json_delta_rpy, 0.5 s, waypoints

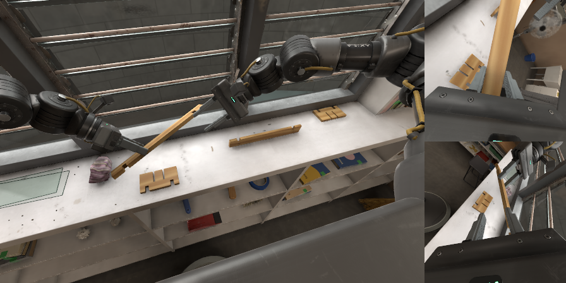R 488 -94 250, -2 83 -56, 60 46 65, 44. L 477 97 197, -15 -70 -70, -80 -33 51, 39. Base. Camera 123 -20 614, 61 -17 -78, -27 -96 0

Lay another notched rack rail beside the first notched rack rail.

{"right": {"position": {"x": -12.6, "y": 58.1, "z": 30.7}, "rotation": {"roll": 1.0, "pitch": -8.4, "yaw": 6.3}}, "left": {"position": {"x": -27.7, "y": -15.3, "z": 37.5}, "rotation": {"roll": -4.6, "pitch": 9.5, "yaw": 8.8}, "grip": 0.00}}
